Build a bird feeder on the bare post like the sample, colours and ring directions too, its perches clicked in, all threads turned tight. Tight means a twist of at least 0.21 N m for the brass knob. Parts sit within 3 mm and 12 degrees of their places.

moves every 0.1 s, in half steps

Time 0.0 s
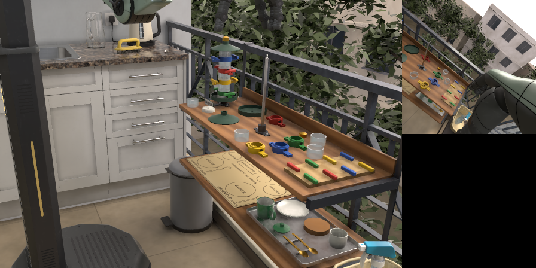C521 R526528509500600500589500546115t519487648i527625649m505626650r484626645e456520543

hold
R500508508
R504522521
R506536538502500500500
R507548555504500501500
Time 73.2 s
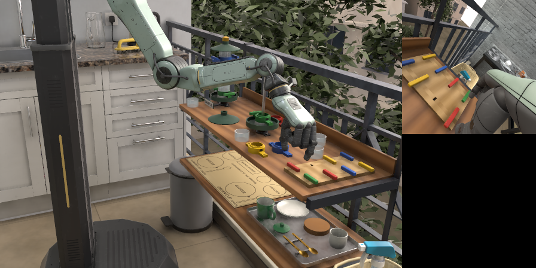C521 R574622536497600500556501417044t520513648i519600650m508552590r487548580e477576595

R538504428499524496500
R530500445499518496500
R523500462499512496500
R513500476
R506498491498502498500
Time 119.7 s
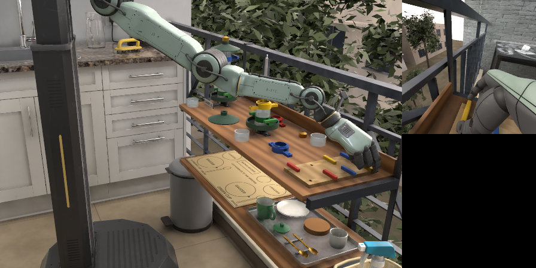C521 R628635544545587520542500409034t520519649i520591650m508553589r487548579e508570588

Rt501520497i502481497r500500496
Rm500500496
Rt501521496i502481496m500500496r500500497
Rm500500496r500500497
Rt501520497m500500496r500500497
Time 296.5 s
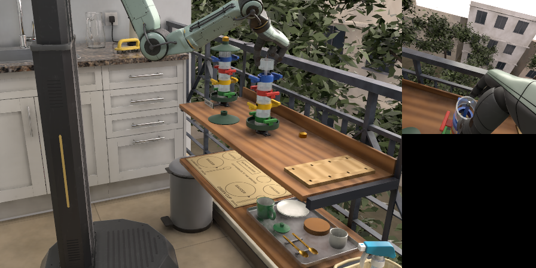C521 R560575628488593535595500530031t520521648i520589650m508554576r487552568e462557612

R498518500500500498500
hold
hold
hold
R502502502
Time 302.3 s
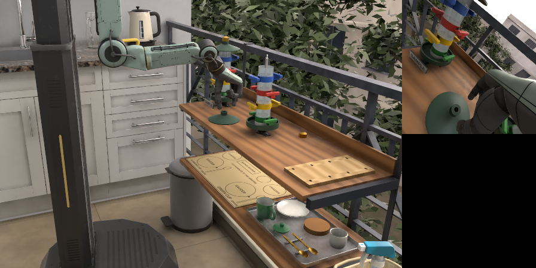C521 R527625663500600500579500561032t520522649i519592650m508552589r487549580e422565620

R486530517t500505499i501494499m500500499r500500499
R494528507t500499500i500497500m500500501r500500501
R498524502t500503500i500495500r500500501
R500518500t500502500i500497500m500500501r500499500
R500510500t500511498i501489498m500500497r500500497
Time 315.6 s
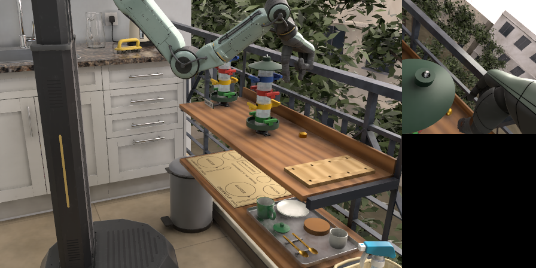C521 R582583611500600500582500557033t519521650i520594651m508552598r487549580e489571606

Rt500467498i508528499m499564552
Rt500476497i507520497m501561533
Ri507511497m503545509
Ri504504499m502519500
hold
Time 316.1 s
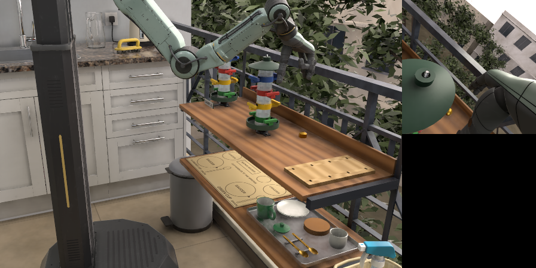C521 R582583611500600500582500557115t519487647i530625649m508623650r487549580e489571606

hold
Rm500501500
R500502500t500506501i500498500m500498500
R506518499502496500500t500510501i500495501m500494500
R511538498502490500500t500512501i500493500m500491500
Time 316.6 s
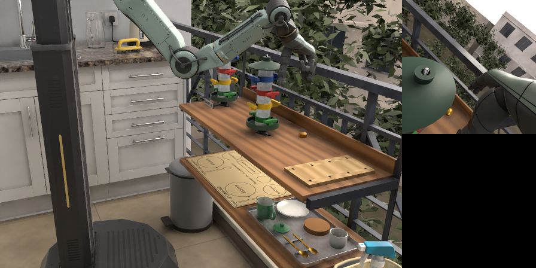C521 R582586611500600500581500559108t519495649i531621650m508621650r487549580e489571606

R517556497500484500500t500511500i500491500m500490500
R521570498500480500500t500511500i500490500m500489500
R525584499502478500500t500511500i500490500m500489500
R529592498502476498500t500511500i500490500m500489500
R528590502500476498500t500511500i500490500m500489500
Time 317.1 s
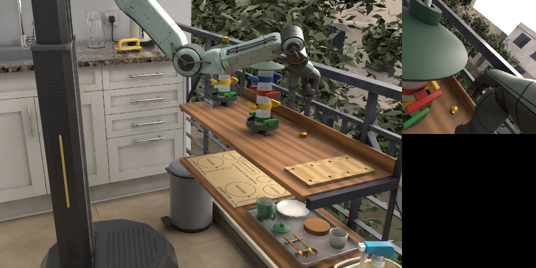C521 R589608610499600501567500575073t519512649i530605650m508604650r487549580e491568604

R525584507500478498500t500511500i500489500m500489500
R521574515500482498500t500510500i500489500m500489500
R518564520498486498500t500509500i500489500m500489500
R514548519499490496500t500501500i500490500m500495500
R509532514499492496500t500501500i500495500m500495500
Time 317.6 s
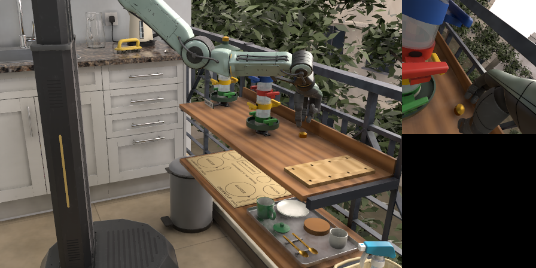C521 R594625615500600501555499583046t519523649i530588650m508589650r487549580e498562604

R505518507t500498500i501500500m500499500
Rt501504500i500499500m500497500r500500499
Rt500499500i500499500m500499500r500499500
Rt500503500i500498500m500499500
R500502500t500507499i500497499m500497499r500500499
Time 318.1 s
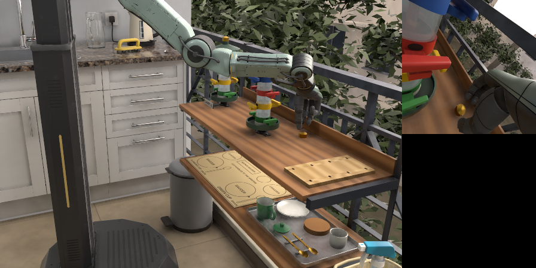C521 R595627615500600501554499584043t519525649i531587650m508587650r487548579e499561604

R505512507t500502500i500499500m500499500r500501500
R511526515
R511536515r500500501
R506540510498500500500m500501500
R503534505
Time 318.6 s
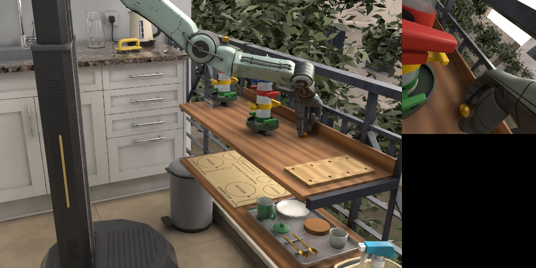C521 R597635618500600500554500584040t519526649i531586650m508585649r487548580e502557605

R500526500500500500500
R500518500
hold
R504506501m500503501
Rm499503501
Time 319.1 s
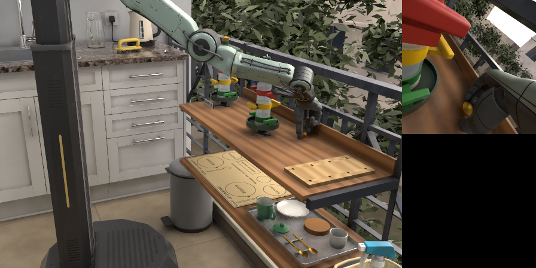C521 R596637618501600501554498584040t519526649i531586650m509585650r487548580e503556605

Rm499503501
Rt500501500i500499500m499500500
Rt500505500i500496500m499495500
Ri500495500
Rt500505500i500495500m500495500
Rt500504500i500495500m500495500
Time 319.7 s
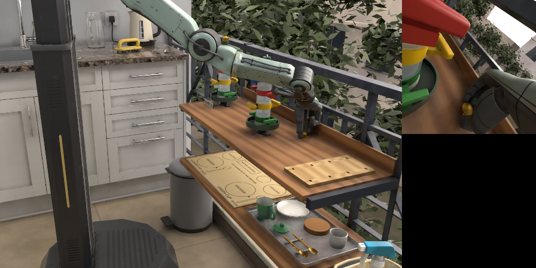C521 R597638618501600501554499584029t520532649i531580650m509579650r487548580e503556605

Rt500504500i500495500m500495500
Rt500504500i500495500m500495500
Rt500505500i500495500m500499500
Rt499500500i500497500
Rt500508498i499498499m499496498r500500499
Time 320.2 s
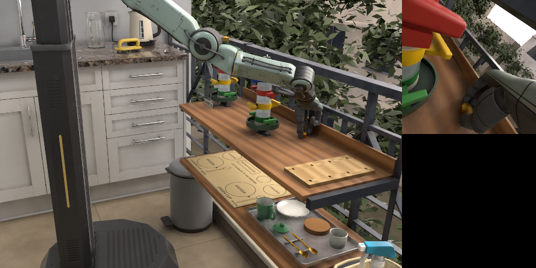C521 R597638618500600500554500584024t520532649i531576650m509576650r487548580e504555605

Rt501515496i499495498m499492497r500500497
Rt502521494i499492497m499490496r500500496
Ri499491497
Ri499491497r500500497
Rr500500497
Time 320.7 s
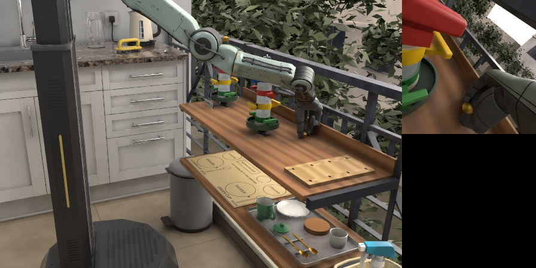C521 R597638618500600500554500584021t520534649i531575650m508574650r487549575e504555605

Rr500500497
Rr500501497
Rr500501497
R500488500
R498472500r500501497
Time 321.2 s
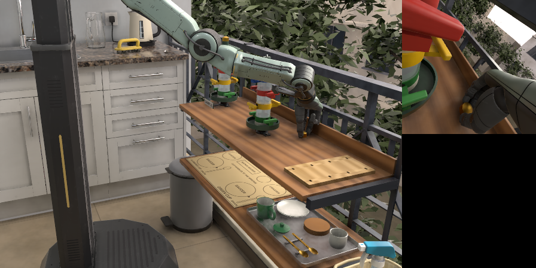C521 R597636618500600500554500584021t520535649i531575650m508575650r487550570e503556605

R497456497
R493444492500498500500
R485434486r500502499
R479428483500498500500
R479424491
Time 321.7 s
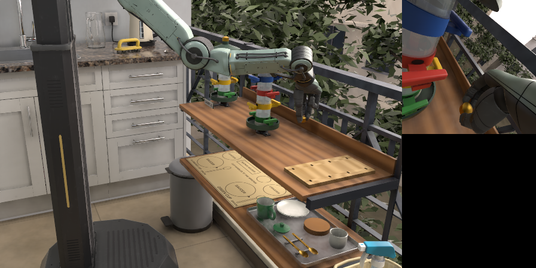C521 R593619615501600500553500585021t520535649i531575650m508575650r487552568e497563605

R483416503
R485416513
R485420521
R485430521
R486440519502502502500
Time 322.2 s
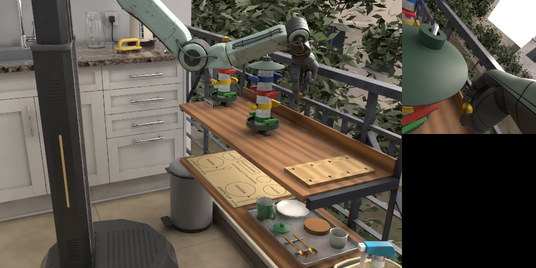C521 R589598619501600500553500585021t520535649i531575650m508575650r487552568e496565606

R489456514
R494470511
R497484505
R500494502
hold
hold
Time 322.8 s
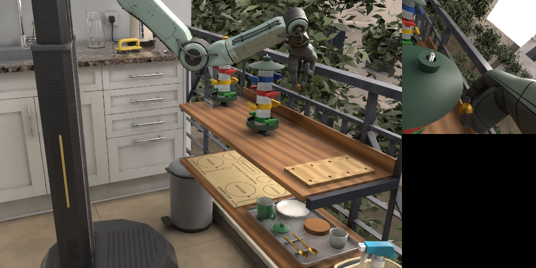C521 R587592621500600500554500584021t520535649i531575650m508575650r487552568e496564607

hold
hold
R500500500e498496502
Re496492501
Re494488501
R498502500e494484501
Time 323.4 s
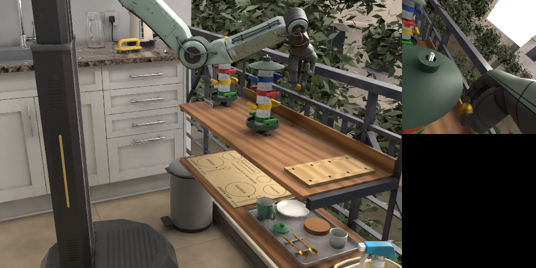C521 R587592621500600500554500584021t520535649i531575650m508575650r487552568e495563607

Re493482503
Re493478503
Re491474502
Re491472502
Re491470502
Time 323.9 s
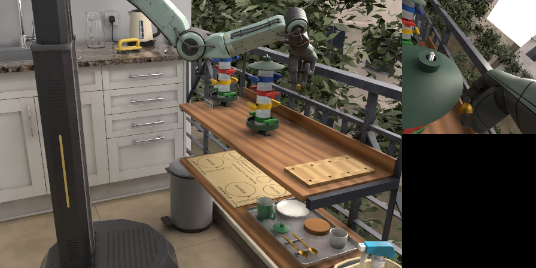C521 R587592621500600500554500584021t520535649i531575650m508575650r487552568e494556607

Re491468502
Re491466502
R500500500e493466503
Ri498490497m500491497e493466503
Re493466503
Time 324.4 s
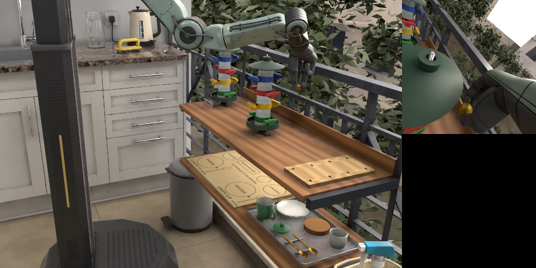C521 R587592621500600500554500584021t520535649i531575650m508575650r487552568e492547608

Re496464501
Re496464501
Re496464501
Re496464501
R500498500e498462502
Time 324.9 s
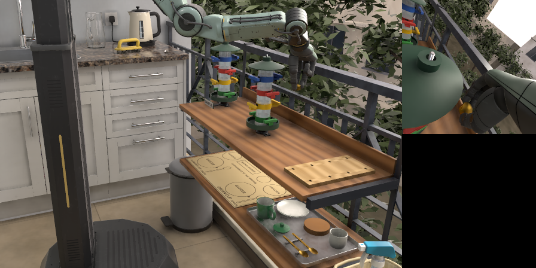C521 R587593621500600500554500584021t520534649i531575650m508575650r487552568e491536608

Re498464502
Re500470502
Re500476500
Re500482500
Re500486500
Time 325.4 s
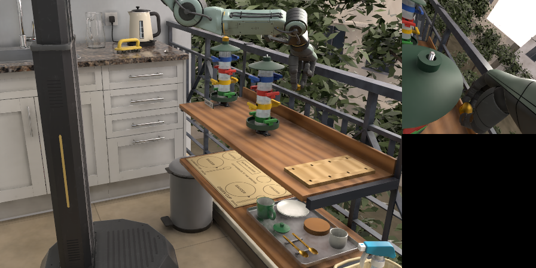C521 R587593621500600500554500584021t520534649i531575650m508575650r487552568e491528608

R500496500
hold
hold
hold
R498482502
R496462501
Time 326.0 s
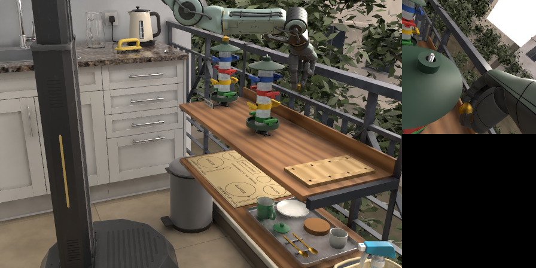C521 R587591621500600500554500584021t520534649i531575650m508575650r487552568e491528608

R496444501
R491434502
R485426505
R476424509
R460430514
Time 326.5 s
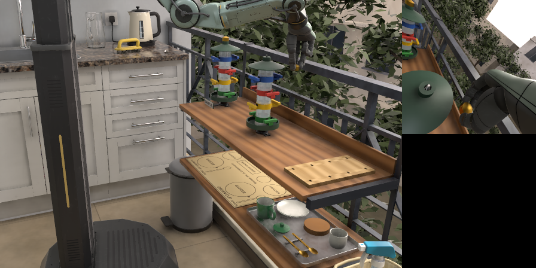C521 R584573622501600500554500584021t520534649i531575650m508575650r487552568e488530609

R445438517
R434446521500500502500
R429456524
R434468521
R443478516
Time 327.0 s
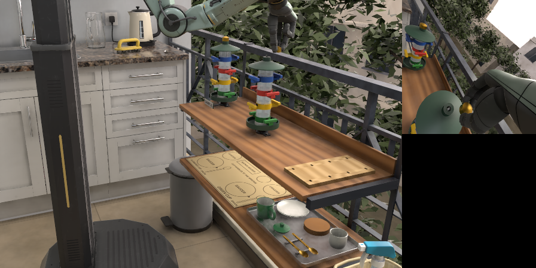C521 R566559627501600500554500584021t520534649i531575650m508575650r487552568e477538612

R458492514
R471504510
R484514507
R493520503
R498514500
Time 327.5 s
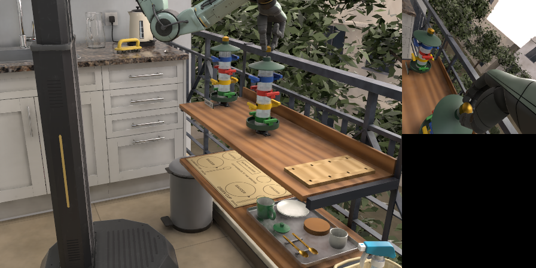C521 R559561629500600500554500584021t520534649i531575650m508575650r487552568e471541613

hold
R500500500
hold
hold
R502502500
R502506500
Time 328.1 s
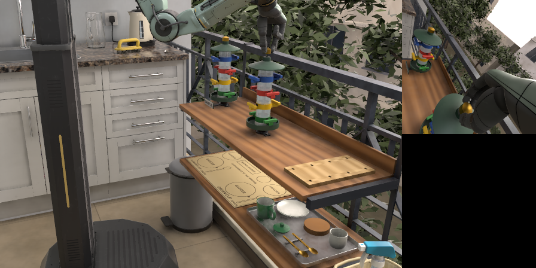C521 R559562629500600500554500584021t520534649i531575650m508575650r487552568e471542613

R500508500
R500508500
R500510500
R500510500
hold
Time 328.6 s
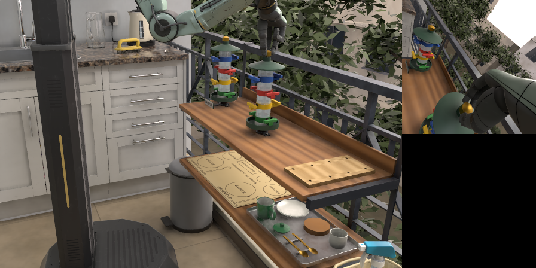C521 R560564629500600500554500584021t520534649i531575650m508574650r487552568e471542613

hold
R498504502500536500500
R498504502500574500500
R498502502500584500500
R498502502498580500500
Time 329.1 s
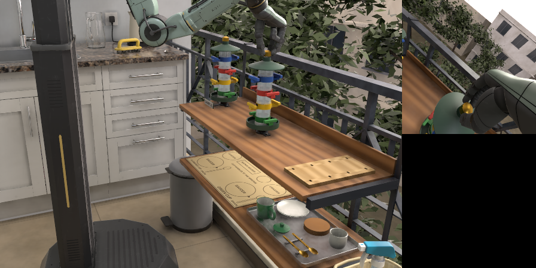C521 R560564629500600500588500548021t519535649i531575650m508575650r487552568e461546616

R500502502498576500500
R500502502500574498500
R498502502500574498500
R498502502498574500500
R500502502498574502500
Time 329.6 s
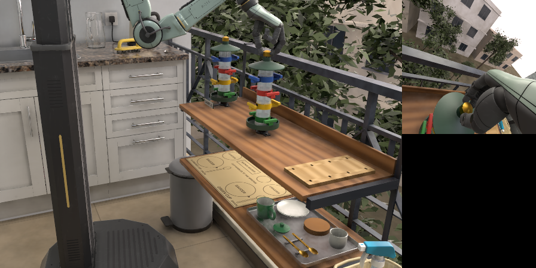C521 R560564629500600500598500479021t519535648i531575650m508575650r487552568e454549623

R500502502500574500500
R500502502500576500500
R500502502498580500500
R500502502498582502500
R500502502500584502500
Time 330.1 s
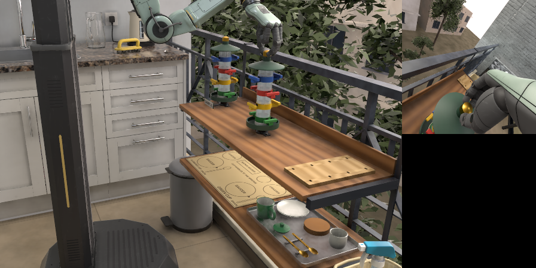C521 R560564629500600500558500418021t519535648i531575650m508575650r487552568e462545630

R500500502500568500500
R500496502498534500500
R500494500
hold
hold
R500502500t502510498i499495499m500495498
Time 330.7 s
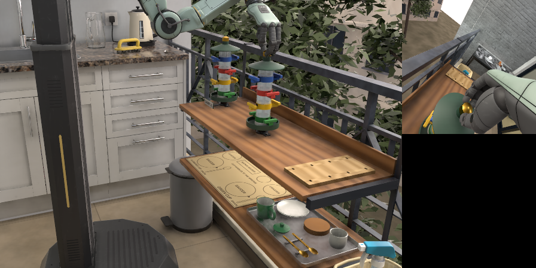C521 R560564629500600499538499407021t519535649i531575650m508575650r487552568e469542634

R500506500500492500500t499500500i500499500m500499500
R498506500502462502500t500499500i500501500m500501500
R500506500502428502500
R500504500500416500500t500499500i500501500m500501500
R498500502500418498500m500501500
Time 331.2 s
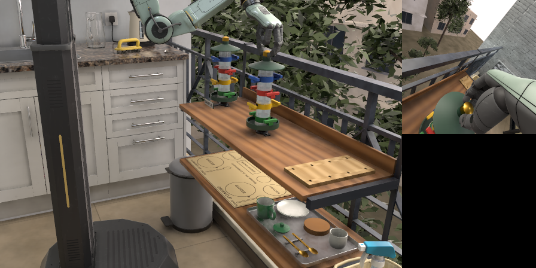C521 R560565629499600500574500433025t519532649i531576650m508577650r487552568e460546629

R498498502500422498500t500495500i500505500m500505500r500500501
R498500500500424498500i500506500m500508499r500498505
R500500498500424498500t500497500m500506499r500499506
R500500498502424500500t501500500m500502500r500499506
R500500500502426500500r500499506
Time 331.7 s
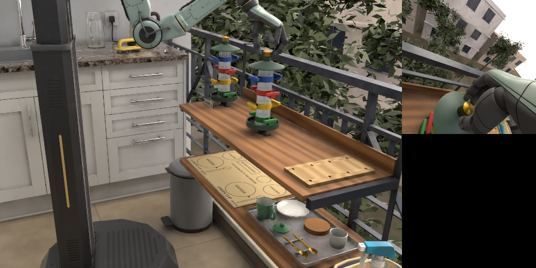C521 R559565629500600499600500499036t519528649i531582650m508584650r487551574e454549622

R500500500502426500500r500498505
R500500500500424500500r500498504
R500500500500422500500
R500500498502422500500
R500500498502420500500
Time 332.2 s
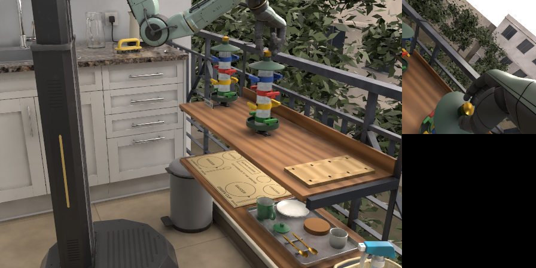C521 R560565629500600499575500566035t520529649i531583650m508583650r487548579e464545615

R500500500502414500500
R500498500502416502500
R500498498502446502500
R500498500500480500500
R498500502500496500500
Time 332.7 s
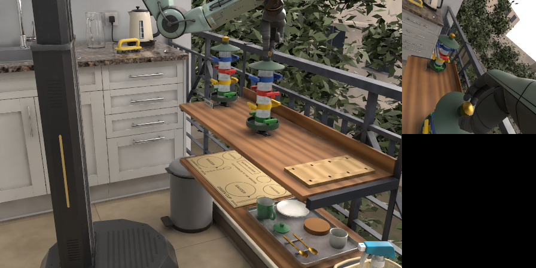C521 R560565629501600500528500596035t520529649i531583650m508583650r487548579e477538612

hold
Rt500502500i500498500m500498500
Rt500506500i500495500m500494500
hold
Rt500505500i500495500m500495500
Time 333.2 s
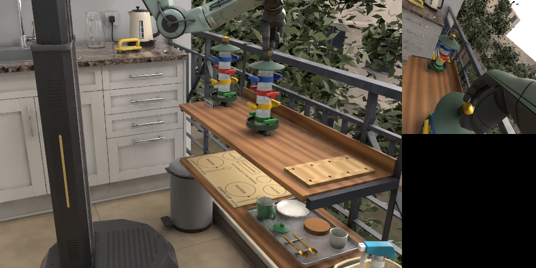C521 R560565629500600500527500596027t520533649i531579650m508578650r487548579e477538612

Rt500503499i499499500m500499499
Rt501509497i499497499m500497498r500501497
R500500500t501516495i499494498m500494497r500500496
Rt502518495i499493497m500493497
R500498502500504500500t501518495i499492497m499492497r500500497
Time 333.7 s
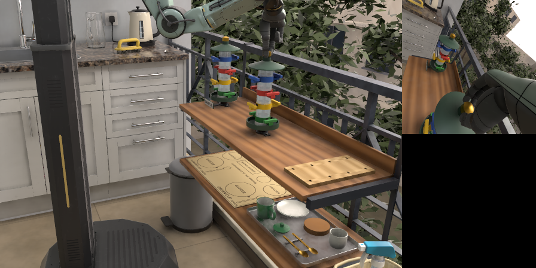C521 R560565629500600500527500596021t520536648i531576649m508576649r487548576e477538611

R500498502500534500500i499492498r500500497
R500498502500570500500r500500497
R500498502500584500500m500494498r500501497
R500498502500584500500r500501497
R500498502498582500500
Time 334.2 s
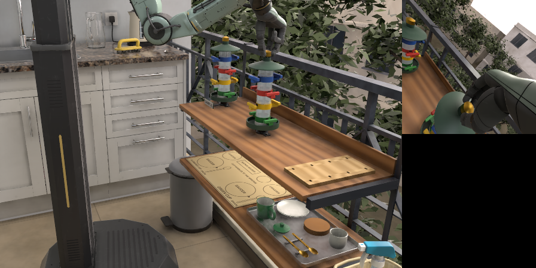C521 R559565629499600500576500565021t518536648i531576649m508575649r487549571e464545615

R502498500498578498500r500501497
R500498500498576498500
R500498500498576498500
R502498500500574500500t503517495r500502499
R502498500500574500500
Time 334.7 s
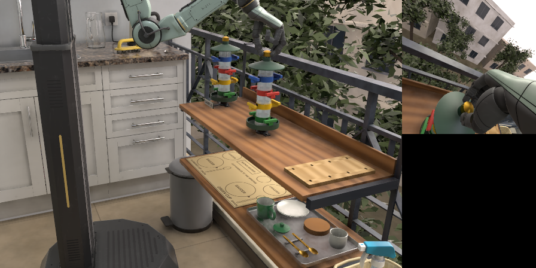C521 R559565629500600500600500498021t519536648i531576650m508575649r487551568e454549622

R500498500498574500500
R500498500498576500500
R502498500498576500500
R500498500500578502500
R500498498500582502500
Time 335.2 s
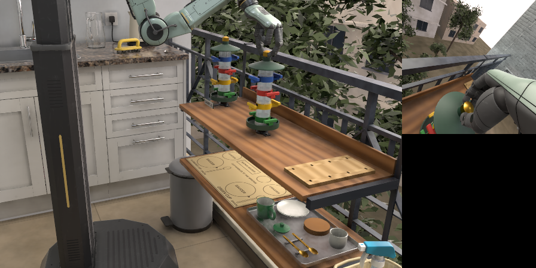C521 R559565629501600500573500432020t519536648i531576650m508575649r487552568e459547629

R500498498500584502500
R500498500498560500500
hold
R498496498500504502500
hold
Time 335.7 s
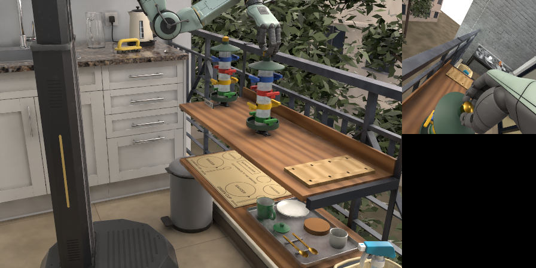C521 R559565629501600499538499407021t519536648i531576650m508575649r487552568e468542634

Rt503515496m500494498
Rt501507498i499497499m500497499
R498498498502498500500t499500500i500501500m500501500
R498498498502472500500t500499500
R500498498500436500500i500501500m500501500
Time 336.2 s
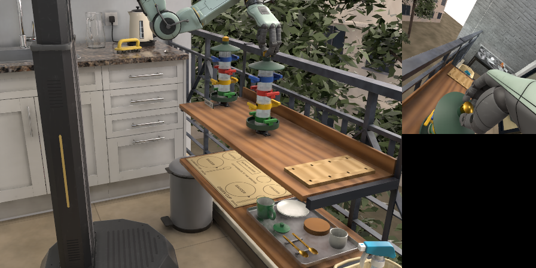C521 R560565629500600500546500411024t520534648i531577650m508577649r487552568e467543633

R498500498500418500500t500500499i500501500m500501500
R496500499500416500500t500499500i500502500m500502500
R498500500500420500500t499497500i500504500m500504500
R500502500502422500500
R500502500502424500500i500503500m500503500r500499502
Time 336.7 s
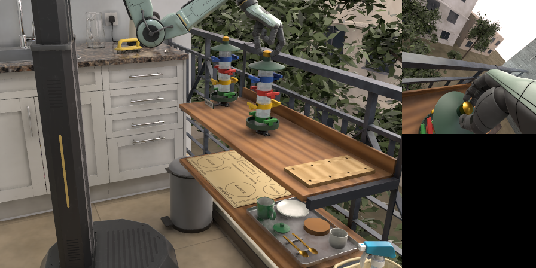C521 R559565629499600499594501467031t519531648i531581650m508580650r487552568e455548625

R500500500500426498500t500499500m500502500r500497507
R500498500502426498500t500499500m500502500r500497508
R498500500502426500500i500501500r500498508
R500500500502424500500r500499505
R502502500502424500500
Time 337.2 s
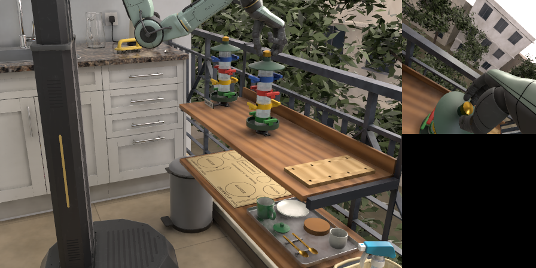C521 R559565629500600499593501537034t519530648i531583650m508583650r487549578e458548618

R500502500502422500500r500500502
R500500500502420500500
R500498500502416500500
R500500500502412502500
R500500500502434502500
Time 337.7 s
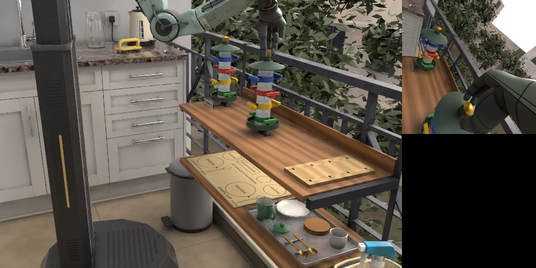C521 R559565629500600499540500592034t519530648i531583650m508583650r487549580e474540612

R500498500502470500500
hold
hold
hold
Rt500503500i499497500m500497500
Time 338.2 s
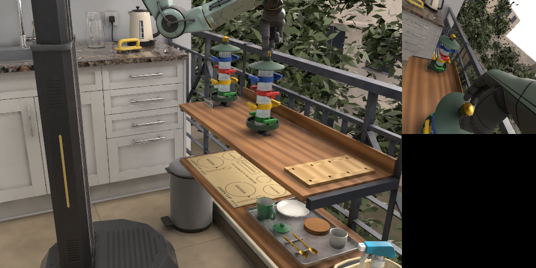C521 R559564629500600500527500596034t519530648i531583650m508583650r487549580e477538611

R502502500t500504500i499496500m500496500
Ri500496500m500496500
Rt500503500i500496500m500496500
Rt500503500i500497500m500497500
Rt501501500i499500500m501500500
